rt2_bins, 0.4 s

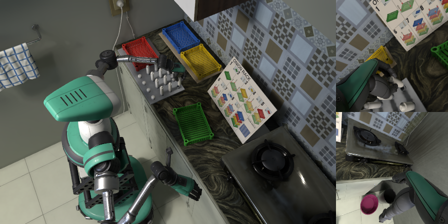R 340 -427 1143, 1 1 -100, 86 -51 0, 96, tips 15 -12 123, 21 106 124, 4 106 125, -13 107 122, -28 104 102. L 580 290 965, 0 1 -100, -100 -8 0, 13, tips 15 -33 123, 24 -61 125, 6 -61 124, -10 -40 63, -21 -39 57. Base. Camera 143 -824 2438, 17 52 -84, 95 -32 -1

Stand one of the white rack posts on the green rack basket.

0 128 128 128 128 128 128 0 128 128 128 128 128 128 128 128 128 128 128 128 128 128 128 137 58 137 128 128 108 254 128 131 130 128 127 129 128 128 129 128 128 126 128 128 126 128 128 128
